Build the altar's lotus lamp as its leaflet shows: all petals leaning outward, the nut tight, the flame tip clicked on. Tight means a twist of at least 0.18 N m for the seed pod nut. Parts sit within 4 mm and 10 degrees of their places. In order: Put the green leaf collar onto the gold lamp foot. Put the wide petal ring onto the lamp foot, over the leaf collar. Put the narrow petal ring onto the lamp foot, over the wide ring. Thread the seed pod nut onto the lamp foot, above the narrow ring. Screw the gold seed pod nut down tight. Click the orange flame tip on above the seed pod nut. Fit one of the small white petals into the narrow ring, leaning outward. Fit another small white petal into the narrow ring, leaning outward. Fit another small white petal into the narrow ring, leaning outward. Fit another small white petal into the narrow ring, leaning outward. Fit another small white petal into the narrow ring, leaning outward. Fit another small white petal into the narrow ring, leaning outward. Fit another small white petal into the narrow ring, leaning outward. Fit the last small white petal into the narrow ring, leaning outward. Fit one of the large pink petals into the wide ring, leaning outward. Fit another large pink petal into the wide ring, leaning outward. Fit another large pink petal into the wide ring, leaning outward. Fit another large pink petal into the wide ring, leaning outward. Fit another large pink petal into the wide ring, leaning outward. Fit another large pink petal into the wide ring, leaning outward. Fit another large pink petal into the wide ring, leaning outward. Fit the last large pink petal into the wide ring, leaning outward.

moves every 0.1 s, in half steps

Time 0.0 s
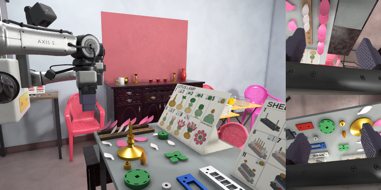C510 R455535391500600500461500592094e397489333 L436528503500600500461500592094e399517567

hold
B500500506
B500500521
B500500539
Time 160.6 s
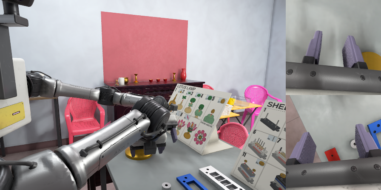C510 R501568384496579562599494513074e445544299 L526581429514569429402498479040e449546503

L486520565558490519500
L484520577565488522500
L484520579568486520500
L485520575564486518500e515450484
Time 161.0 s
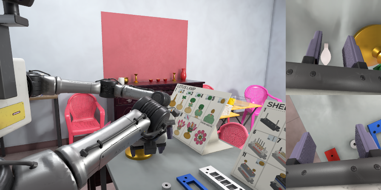C510 R501568384496579562599494513074e445544299 L523586445507594468405496469040e451534503

L486520567558486515500
L491520547541490510500
L494518523523496506500
L497514510
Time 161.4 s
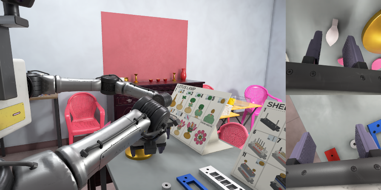C510 R501568384496579562599494513074e446545299 L521590455500600499408500461040e453530499

hold
hold
hold
L500508498
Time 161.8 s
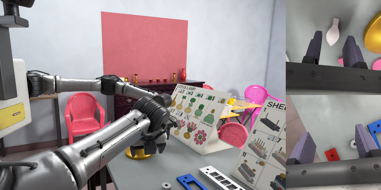C510 R501568384496579562599494513074e446545299 L521591456500600500408500461040e453530499

L498516498
L498524498
L500530500
L500530500
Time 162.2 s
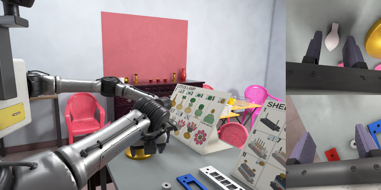C510 R501568384496579562599494513074e446545299 L521596455500600500408500461040e453533498

L500524500
L500516500
L500510500
hold
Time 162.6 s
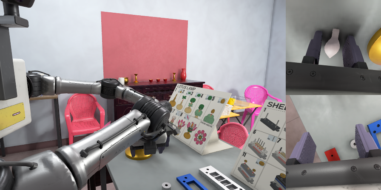C510 R501568384496579562599494513074e446545299 L521599455500600500408500461040e453535498

L500502500
hold
hold
L500502500500500500460
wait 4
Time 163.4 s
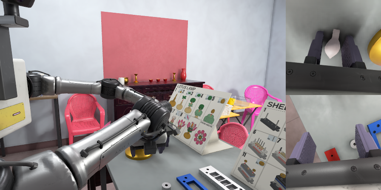C510 R501568384496579562599494513074e446545299 L521600455500600500408500461032e453535498

hold
hold
hold
R495498503501494494460 L498494500
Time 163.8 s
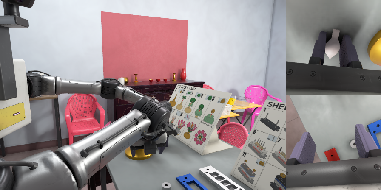C510 R501568384496579562599494514074e446545299 L521599455500600500408500461027e453535498

R488492510502482484460 L498480500
R479486521503466468460 L498454500500512502500
R469480530504450450500 L496424501497532504500e498460512
R462474537503438440460 L490402500495554505500e493450517
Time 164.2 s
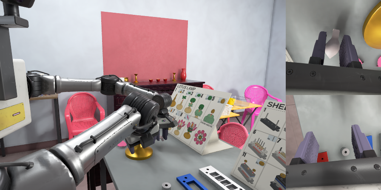C510 R496564389501578563585466541058e445545299 L520587455498600499403498477027e453530500

R460472540504434436460 L484390502491576507500e491446519
R460472540502434436464 L484384502489588506500
R460474538500434435500 L484384502489592506500
R460470540500434433500 L480388499487594504500
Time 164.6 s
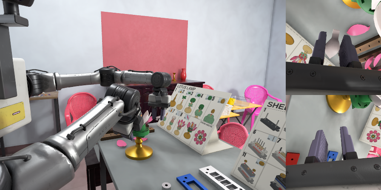C510 R487558398507575565530436571022e445545299 L516562456492599494409495542027e452519503

R460472540498436433500 L474394498483594504500
R460472538496438433500e509484507 L460418496483592504500e487468518
R460472538494436432500 L440450493482592501500e481480530
R458472538492436432500 L425476491480592501500
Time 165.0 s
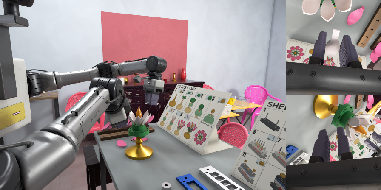C510 R478552406513573567461441571017e447543301 L506547454485598489458504591027e449512507

R458472540492438432500 L415490489478592501500
R458472540490440432500 L409496488476592498500
R460474538488440431500 L409498488474590498500
R460472538486440431500 L411498487472590498500
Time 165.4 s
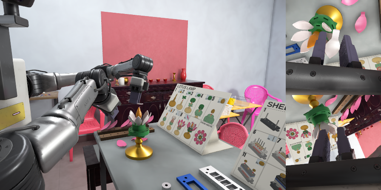C510 R469546415519570569412481543017e450539305 L486545452477596484525521594027e443517517

R460472538486442431500e515462524 L413498487470590496500e475518533
R460472540484442429500e514456526 L421494488469590493500e476514527
R460472538482442429500 L435488490467588493500
R460472538482444431500 L451482493465586493500
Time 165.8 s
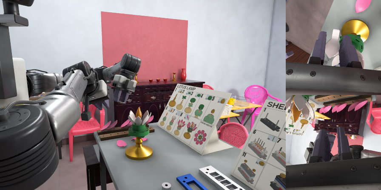C510 R460540424525567570406535501017e453530311 L471543450470593479578536551027e438520523

R460472538480444428500 L461478492465586491500
R461472541480446430500 L467476491463586490500
R467470542479452436500 L469474491461586488500
R482474538483462449500 L469478493461582488500e500516500
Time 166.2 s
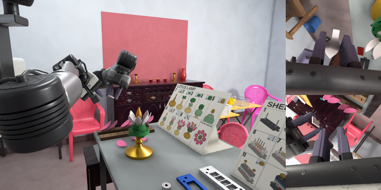C510 R453533433531563571441571462017e456518320 L463537448463590475593533483027e438525523

R495480532490478470500 L467486491463574488500e497514504
R503488521496490487500 L471500490471556492500
R503494509499496496500 L477514490483532493500
L485516492492514497500
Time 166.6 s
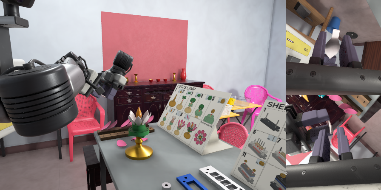C510 R453531436531562572452575455017e457514324 L457538446459587473582521446027e437528524

hold
hold
L500500500
hold
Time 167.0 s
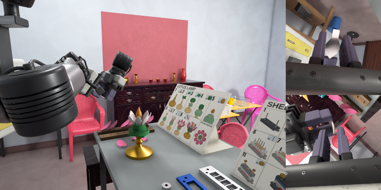C510 R453531436531562572452575455017e457514324 L457539446459587473581521446027e437529524

R502502502
R503506509
R504512515502502500500
R507516519
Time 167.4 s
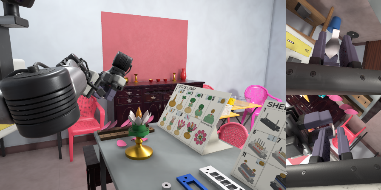C510 R454533438532562572451576456017e457515326 L457539446459587473581521446027e437529524

R507518519
R506512515
R505506509500500500483
hold
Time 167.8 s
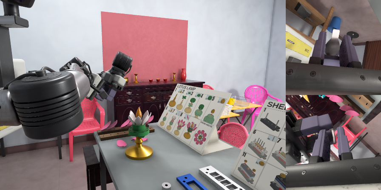C510 R455535441532562572451576456017e458517329 L457539446459587473581521446027e437529524

R500502500
Re500496498
hold
hold
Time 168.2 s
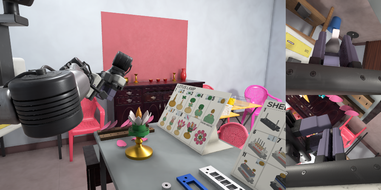C510 R455536441532562572451576456004e458517329 L457539446459587473581521446027e437528524

hold
hold
L500500500500500500511
hold
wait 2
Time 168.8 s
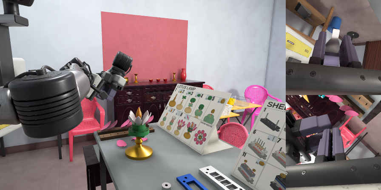C510 R455536441532562572451576456004e458517329 L457539446459587473581521446028e437528524

hold
hold
R498502498 L503498505
R496504497 L506496511
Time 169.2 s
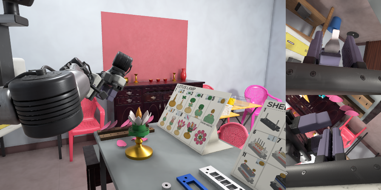C510 R455536441532562572451576456004e458517329 L457539446459587473581521446038e437528524

R507510495497508508500 L504494529501498492500
R526516492489522521500 L496496552505496479500
R546522493483538534500 L481498574509492465500
R563526495475552543500 L464502592513490451500
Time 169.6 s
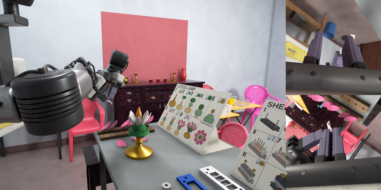C510 R460539439533571562434564460004e458516331 L456538456473593475585511449038e429527532

R574526495471562546500 L453504598517490444500
R576524493469568542500 L449506597517490444500
R570528490473564532500 L458504581513492451500
R560534491476554523500e498486552 L469502558511494465500
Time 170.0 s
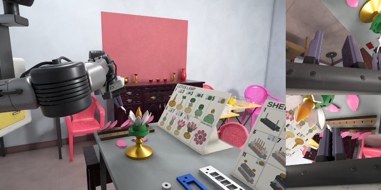C510 R476545438529591529406533489004e459512343 L446539477515598486587480455038e401524549

R546534493484538514500 L483500532507496481500
R529528496491518507500 L494500511
R514520498
R506510499 L500500500500500500500
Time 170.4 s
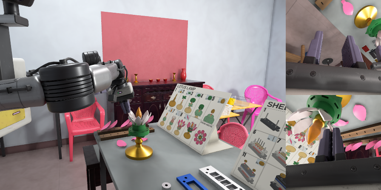C510 R483551437526595517403526504004e458513349 L444539481523597489586474456038e393523551

L500500500
hold
hold
R498504500500502498500
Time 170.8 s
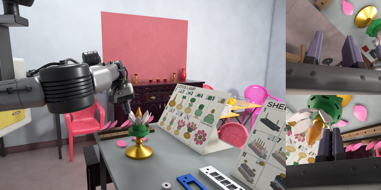C510 R483552437527595517404526504004e458513349 L444539481523597489586474456038e393523551

R496510499
R498512500
R502508500
R503504496
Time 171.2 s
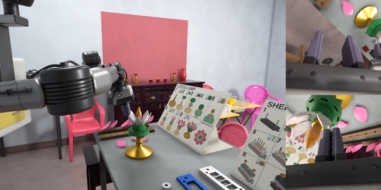C510 R483554437527595517404527504004e459514349 L444539481523597489586474456038e393523551

R501504494
R500506498494500499500
R500506502488500498500
hold
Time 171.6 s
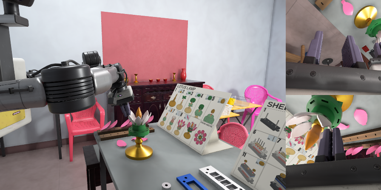C510 R483555437528595513404528503004e458513350 L444539481523597489586474456038e393523551

hold
hold
hold
R499506504486502502500
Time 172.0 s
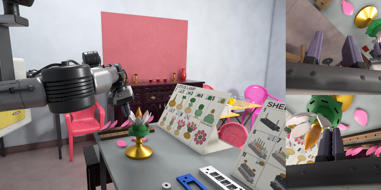C510 R483555437528595512404528503004e458513350 L444539481523597489586474456038e393523551

R499508508478502501500
R499508508480500499500
R499506504490500500510
R500506502496500501508
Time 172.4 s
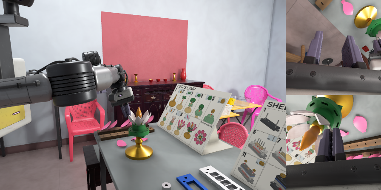C510 R483556439528596500404528500004e457512358 L444539481523597489586474456038e393523551

R500502500
hold
R498498500
R496488501
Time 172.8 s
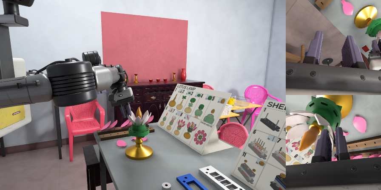C510 R483556439528596500404528500012e457512358 L444539481523597489586474456038e393523551

R494472501
R490448500
R490430500
R492430501
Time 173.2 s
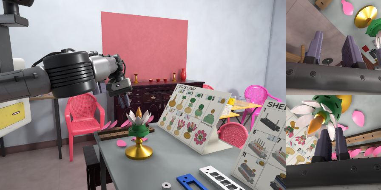C510 R481544439528596500404528499012e456507358 L444539481523597489586474456038e393523551

R496444499e492464501
R498468500
hold
hold
B500500501
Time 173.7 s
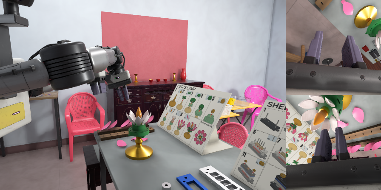C510 R480538439528596500404528499012e455502358 L444539481523597489586474456038e393523551

B498505509
B493514523
B489524539
B487534553
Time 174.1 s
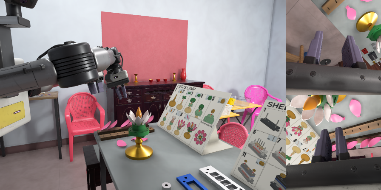C510 R476538451528596501404528493012e456502370 L436539491524597490589474462038e381523559

B485540562
B485544567
B488544568
B491542564
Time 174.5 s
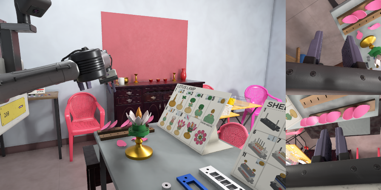C510 R456539493527596507407528474012e453502409 L410539524526597495594474480038e343523579

B495537555
B497529544
B498519529
B500508513
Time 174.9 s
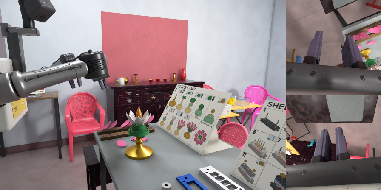C510 R441538521526596511412528462012e449502436 L391539545526597499596474493038e317523590

hold
hold
R502500498
hold
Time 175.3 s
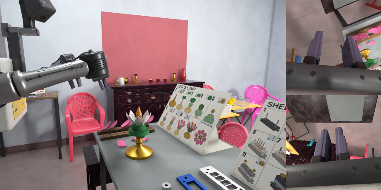C510 R441538520526596511412528462012e450502437 L391539544526597499596474493038e316523590

hold
hold
hold
hold
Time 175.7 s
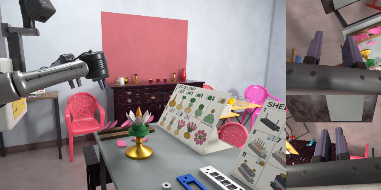C510 R441538520526596511412528462012e450502437 L391539545526597499596474493038e316523590

hold
R502506498501514504503
R505514493504532511500
R510526487507556519500
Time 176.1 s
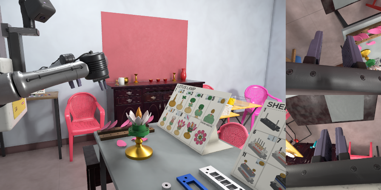C510 R441540520523597509407525472014e450503437 L391539545526597499596474493038e316523590

R513534484507574523500
R515538482504584525500e511528494
R515538482502586525500
R513536484498588524500
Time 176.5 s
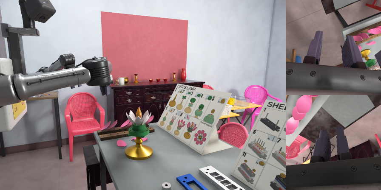C510 R444548516509600503405507532015e453510434 L391539545526597499596474493038e316523590

R513538484494588523500
R513538482491588521500
R515536482487588518500e507524493
R515536482483588516500e505518495
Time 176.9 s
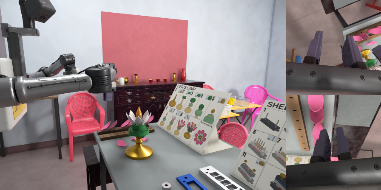C510 R447556512492600496445499584015e455517433 L391539545526597499596474493038e316522590

R515538482481586515500e505522493
R513538482478586515500e503526492
R513534482474586512500e503522496 Le500500500
R515534482470584510500e502524500
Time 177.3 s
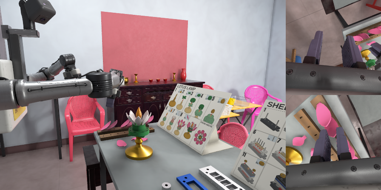C510 R450564508477597489507513599015e455522432 L391539545526597499596474493038e317523590

R515536484468584509500e502518500
R513540484464582509500
R513534482461580506500
R511534483461576506500
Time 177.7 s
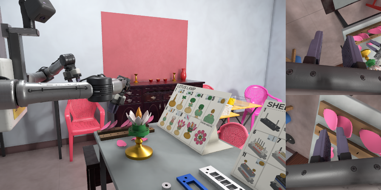C510 R453572505462591483560538570015e455526432 L391539545526597499596474493038e316523590

R508538485463568505500
R502534486473546502500
R497524491486524500500
R497512495494510501500
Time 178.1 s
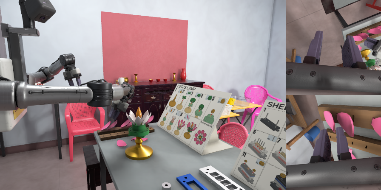C510 R454579502453586480579551535015e455531432 L391539545526597499596474493038e316523590

R500504500498502500500
hold
hold
R494508497
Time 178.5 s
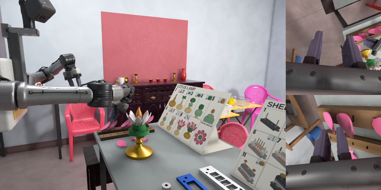C510 R454579502453586480579551533015e455532432 L391539545526597499596474493038e316523590

R488518496
R487524494
R485526494
R488522496
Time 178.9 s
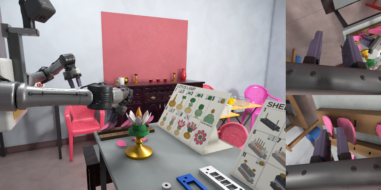C510 R451584501453586480579551534015e456534431 L391539545526597499596474493038e316523590

R492516497
hold
R498502500
hold
hold
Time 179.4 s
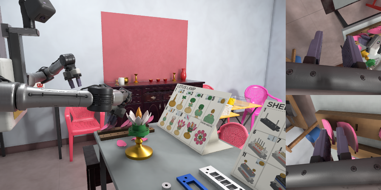C510 R450586500453586480579551534015e456536430 L391539545526597499596474493038e316523590

R500500500500500500485
hold
hold
hold
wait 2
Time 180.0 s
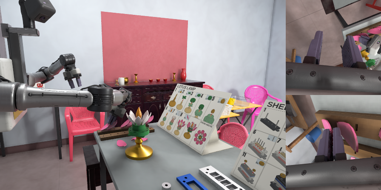C510 R450586500453586480579551534004e456536430 L391539545526597499596474493038e316523590

hold
hold
R500498500 L509506491500498500520
R500492500 L524514475500496502500
